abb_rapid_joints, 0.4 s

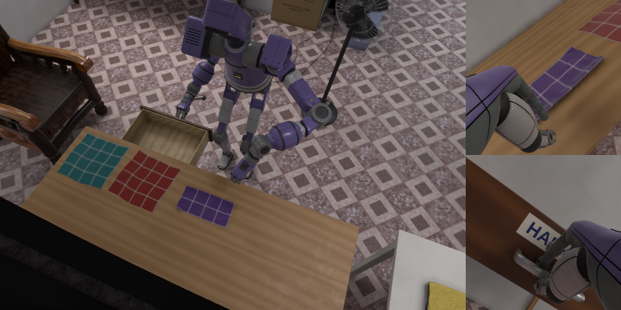R joints -24 1 19 93 -23 41 31, 222 -282 694, 69 1 -72, 72 2 69, 0, tips 15 40 123, 23 54 124, 2 51 123, -11 43 56. L joints 83 61 -68 107 61 -52 34, 535 205 910, -4 -13 -99, -96 28 0, 7, tips 15 -31 124, 16 -62 125, 7 -44 74, -10 -40 66. Torso joints 438. Base. Camera 1145 435 2184, -48 -20 -86, -40 92 1
T_ROB_R: MoveAbsJ [-24.2,0.9,19.0,93.0,-23.2,41.1,30.7], vmax, fine, tool0;
T_ROB_R: g_MoveTo 0.0;
T_ROB_R: Set_thumb [14.6,39.8,122.7];
T_ROB_R: Set_index [23.3,53.7,123.8];
T_ROB_R: Set_middle [2.0,50.6,123.3];
T_ROB_R: Set_ring [-10.8,43.0,55.6];
T_ROB_L: MoveAbsJ [83.4,60.8,-68.4,106.8,61.1,-52.1,34.2], vmax, fine, tool0;
T_ROB_L: g_MoveTo 6.9;
T_ROB_L: Set_thumb [15.1,-31.3,124.3];
T_ROB_L: Set_index [15.6,-62.4,125.2];
T_ROB_L: Set_middle [6.6,-43.9,74.2];
T_ROB_L: Set_ring [-10.1,-40.1,66.0];
Set_torso [438.5];
Set_base [0.0,0.0,0.0];

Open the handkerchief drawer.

T_ROB_R: MoveAbsJ [-24.3,0.9,19.0,93.0,-23.2,41.0,30.7], vmax, fine, tool0;
T_ROB_R: g_MoveTo 30.1;
T_ROB_R: Set_thumb [14.6,24.6,123.5];
T_ROB_R: Set_index [23.3,67.4,124.8];
T_ROB_R: Set_middle [4.0,69.8,124.5];
T_ROB_R: Set_ring [-9.7,40.2,64.8];
T_ROB_L: g_MoveTo 6.8;
T_ROB_L: Set_thumb [15.1,-31.4,124.3];
T_ROB_L: Set_index [14.8,-62.2,125.3];
T_ROB_L: Set_middle [6.6,-44.0,74.2];
T_ROB_L: Set_ring [-10.1,-39.9,66.6];
